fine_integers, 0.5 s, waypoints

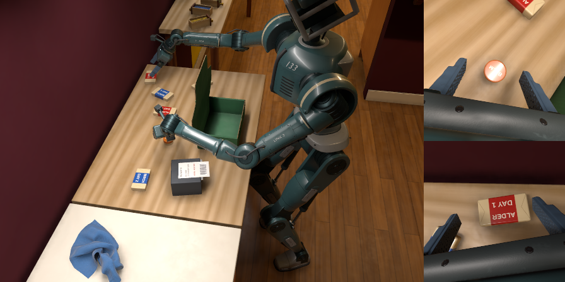R 579 -576 75, 64 -8 -77, -12 -99 0, 110. L 564 -86 69, 9 -64 -77, -99 -15 1, 82. Base. Camera 576 1093 1147, -12 -71 -70, -98 19 -2
57938,-57551,7510,29109,-1675,10539,11000,56391,-8603,6935,19642,-16913,7073,8200,0,0,0

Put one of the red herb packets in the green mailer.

59208,-58816,4085,28836,-2530,10478,11000,56363,-8574,6979,19637,-16891,7080,8272,-9,6,-1
